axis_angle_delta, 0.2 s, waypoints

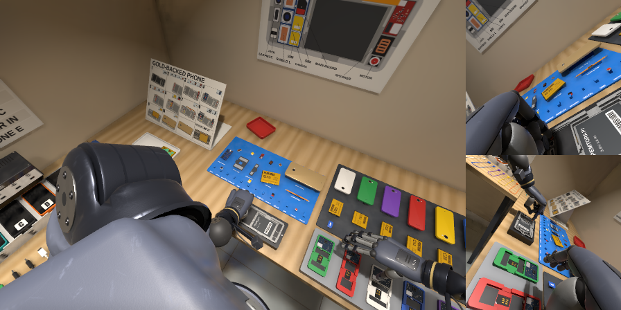R 460 -65 90, -4 26 -97, -13 96 26, 96, tips 15 -12 123, 21 106 124, 4 106 125, -13 107 122, -28 104 102. L 337 275 36, 33 14 -93, -85 -38 -36, 0, tips 21 -44 80, 17 -48 125, 6 -43 75, -10 -40 66, -22 -39 60. Base. Head 51 51. Camera 98 59 717, 39 49 -78, 78 -62 0

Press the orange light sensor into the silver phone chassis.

right position: 0.0 0.0 0.0; thumb: 0.0 0.0 0.0
left position: 0.0 0.1 -0.4; rotation: 0.47 -0.88 -0.06 1.0; thumb: 0.0 0.0 0.0; index: 0.0 0.0 0.0; middle: 0.0 0.0 0.0; ring: 0.0 0.0 0.0; little: 0.0 0.0 0.0
base: 0.0 0.0 0.0
head: -0.1 0.0
